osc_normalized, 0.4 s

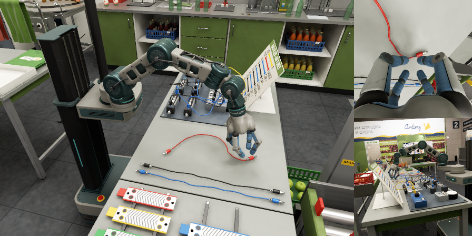R 713 -293 910, 29 -17 -94, 83 -44 34, 36, tips 0 -28 157, 27 0 157, 0 27 157, -27 0 157. Base. Camera 572 -1043 1584, -14 80 -59, 99 17 -1

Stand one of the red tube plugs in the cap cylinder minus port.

[0.052, 0.015, 0.029, 0.169, -0.180, 0.142, 0.56, 0.000, 0.000, 0.000, 0.000, 0.000, 0.000, 0.000, 0.000, 0.000, 0.000, 0.000, 0.000, 0.000, 0.000, 0.000]
